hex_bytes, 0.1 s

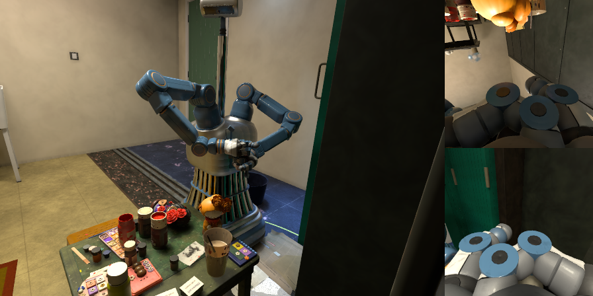R 137 273 923, 99 -5 -9, -9 2 -100, 0, tips 0 -20 119, 15 -12 51, -16 -12 80. L 78 345 884, -44 5 -90, 90 -4 -44, 0, tips 0 20 119, 15 12 51, -17 14 76. Camera 1042, 1 29 96, 100 -4 0

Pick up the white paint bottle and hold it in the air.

7FE7DD7F78DE810802EFC800800800800800800800800800800800800800800800F35800800800800800800800800800
